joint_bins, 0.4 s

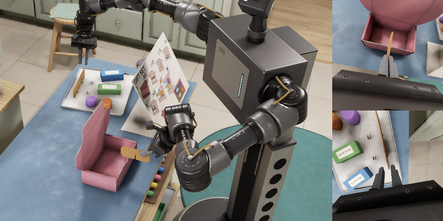R joints 97 66 -137 48 -51 43 -155, 474 -710 95, 15 24 -96, 84 -54 0, 18. L joints 75 14 -92 127 -76 -51 -29, 460 -8 135, 47 -42 -78, -67 -74 0, 2. Torso joints 792. Base. Camera 1001 1154 1365, -37 -69 -62, -91 42 7

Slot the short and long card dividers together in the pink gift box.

116 126 134 127 137 127 134 41 128 128 128 128 128 128 127 0 128 128 128 128
